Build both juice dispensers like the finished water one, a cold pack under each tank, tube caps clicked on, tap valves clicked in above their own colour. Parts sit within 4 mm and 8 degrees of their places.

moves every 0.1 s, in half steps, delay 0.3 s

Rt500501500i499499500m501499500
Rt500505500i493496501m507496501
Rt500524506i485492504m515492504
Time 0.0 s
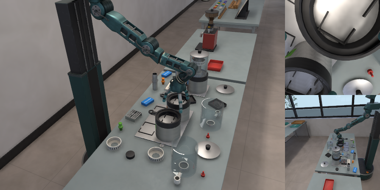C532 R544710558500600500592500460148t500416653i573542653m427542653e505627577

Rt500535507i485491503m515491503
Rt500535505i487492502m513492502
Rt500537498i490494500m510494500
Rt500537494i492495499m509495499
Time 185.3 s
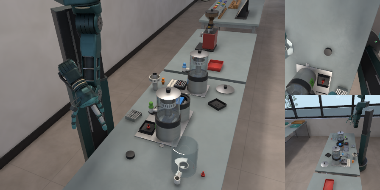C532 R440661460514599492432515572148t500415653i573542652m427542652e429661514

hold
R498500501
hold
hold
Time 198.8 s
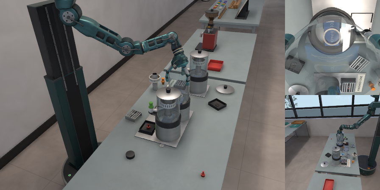C532 R547679576500600501443499582123t500429653i561535653m440534653e472629587

R500508500i464472496m538474495
Ri464472496m538474495
R499500498i464472496m538474495
Ri464472496m538474495
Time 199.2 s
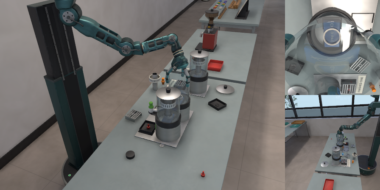C532 R548682576500600501443499582123t500429653i561535653m440534653e472630587

Ri464472496m538474495
R498502501t500528501i466477498m535476497
R498500501t500513501i485489501m516489501
Rt500499500i501500500m499500500
R500498500
R500496500t500499500i501501500m499501500
R500482500t500499500i501501500m499501500
R500464500t500497500i503502500m497502500
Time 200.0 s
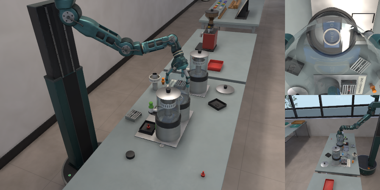C532 R547682576500600501443499582128t500427652i562536653m439535652e472630587

R500452500t500495500i506503500m494503500
R498454501t500497500i504502500
R500460500i501501500
R500468500
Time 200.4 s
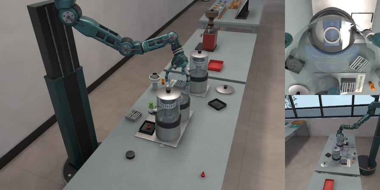C532 R547676576500600501443499582136t500423652i566538653m435537652e472629587

R500478500
hold
hold
hold
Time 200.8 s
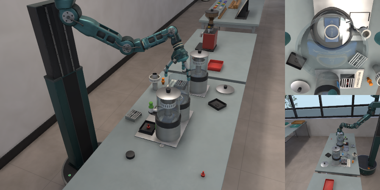C532 R547669576500600501443499582140t500422652i568539652m432539652e473627587

Rt500511501i492495500m508495500
Rt500529504
Rt500534504i493496500m508496500
Rt500534500
Rt500536493
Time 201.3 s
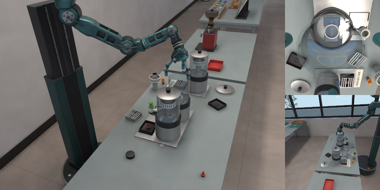C532 R547669576500600501443499582116t500442655i560535653m439535652e473627587

Rt500535489
Rt500531487
Rt500526487
Rt500522487
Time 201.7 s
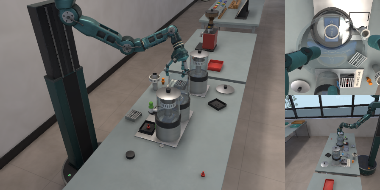C532 R547669576500600501443499582085t500483650i559534653m441534652e473627587

Rt500517490
hold
hold
R479498508501506497500
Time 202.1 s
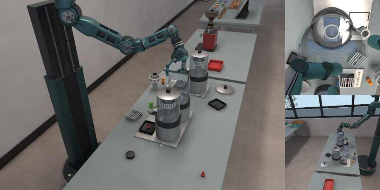C532 R547669576500600501443499582083t500513634i559534653m441534652e473627587

R456496520503512496500
R427500533504520494500t500500497
R408506535505528493500t500501496
R398524534505536493500t500501496
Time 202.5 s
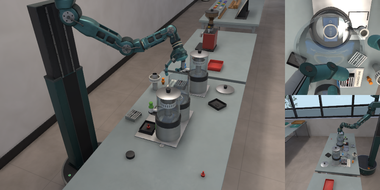C532 R543669578501600502446499584085t500518632i559534653m441534652e470631588

R399538526504542491500t500501496
R403556513503546492500
R408568500504552489500
R417578486505556488500
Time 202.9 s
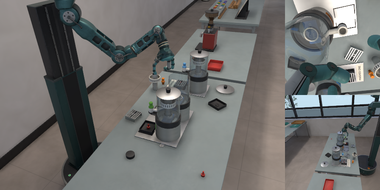C532 R524673585509600504467499594086t500519627i559534653m441534652e456646591

R425582475507558487500
R435584468509560487500
R439586468508562485500t500500501
R446586473511562486500
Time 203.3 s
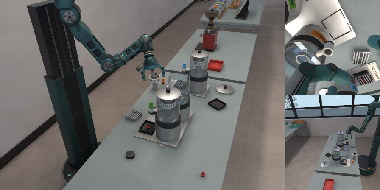C532 R507688583519598502505497600087t500519625i559534653m441534652e437657590

R452582480512562485500t500499502
R457576486513562487500
R460570491513562487500t500499502
R461564498516562487500t500500501
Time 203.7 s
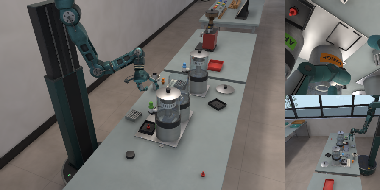C532 R496705577530595499546486588086t500519626i559534653m441534652e423663587

R462558501516564487500t500501497
R462550506515564490500
R462542510516562492500
R462534513516562492500t500500499
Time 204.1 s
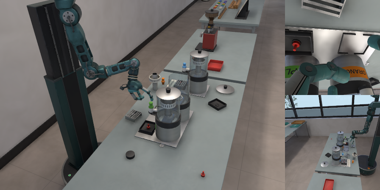C532 R488719576537593494577473558086t500518627i559534653m442534652e414664586

R464528514516562492500
R464522514517562494500
R464516514517564494500
R463512515517564494500t500500501
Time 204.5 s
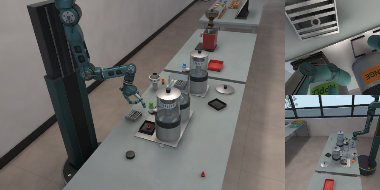C532 R480726578539591487592464516086t500519624i559534653m442534652e408665585

R463512515516562496500
R467516514514556497500
R471524514513548498500t500499501
R480534510510532497500t500499502
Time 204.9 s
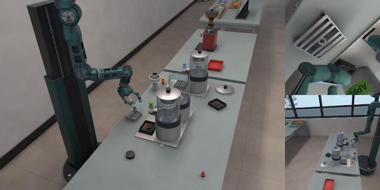C532 R473730581535592481587461471086t500519625i559534653m442534652e402665585

R490538503
R498526501502504499500t500500502
Rt500501500
R500500500t500501497
